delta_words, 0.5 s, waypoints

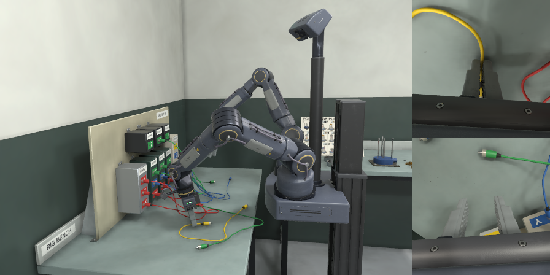R 23 412 1891, -17 98 12, -59 0 -81, 34. L -61 554 1291, 20 98 4, -18 0 98, 3. Base. Camera 574, 0 16 99, 100 2 0

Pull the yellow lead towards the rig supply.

R away 1 L right 0 open 19 B500499500
